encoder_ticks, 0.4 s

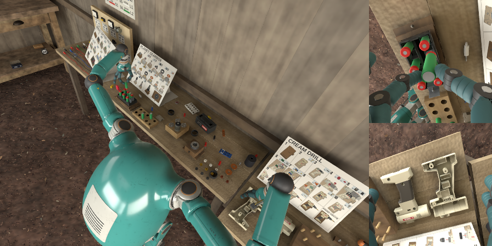R joints 119 138 -60 120 123 -112 -56, 257 -466 223, 0 0 -100, 27 96 0, 126, tips 0 -75 146, 12 74 147, -12 74 147. L joints 100 111 -67 67 -76 100 -40, 416 653 150, 0 -1 -100, 92 -38 1, 41, tips 0 14 145, 12 -74 147, -12 -16 148. Torso joints 356. Base. Camera -263 -408 1075, 55 41 -73, 68 -72 11
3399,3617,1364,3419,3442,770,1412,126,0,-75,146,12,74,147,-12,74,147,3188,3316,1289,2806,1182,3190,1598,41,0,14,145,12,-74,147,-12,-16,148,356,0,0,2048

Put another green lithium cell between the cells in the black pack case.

3399,3617,1364,3419,3442,770,1412,126,0,-75,146,12,74,147,-12,74,147,3178,3304,1283,2800,1179,3199,1598,27,0,12,145,12,-74,147,-12,-12,146,356,0,0,2048
